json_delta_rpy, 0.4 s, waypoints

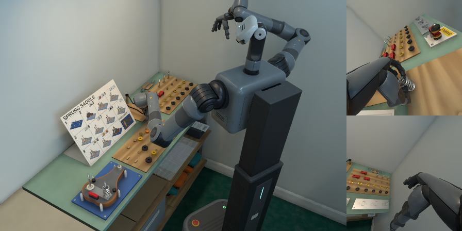R 551 -254 501, 0 0 -100, 100 0 0, 96, tips 17 -13 122, 29 106 123, 6 107 125, -18 107 121. L 590 197 41, -1 0 -100, -71 71 0, 13, tips 16 -25 107, 26 -66 109, 6 -44 68, -13 -41 61. Base. Camera -789 953 1287, 65 -44 -62, -54 -84 3

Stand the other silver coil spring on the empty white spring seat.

{"right": {"position": {"x": 0.0, "y": 0.1, "z": 0.0}}, "left": {"position": {"x": -3.5, "y": 4.9, "z": 17.6}, "grip": 0.00, "thumb": {"thumb_x": 1.2, "thumb_y": -5.8, "thumb_z": -2.2}, "index": {"index_x": -1.0, "index_y": 8.6, "index_z": -3.2}, "middle": {"middle_x": 0.0, "middle_y": 0.0, "middle_z": -3.8}, "ring": {"ring_x": 0.0, "ring_y": -0.5, "ring_z": -3.2}}}
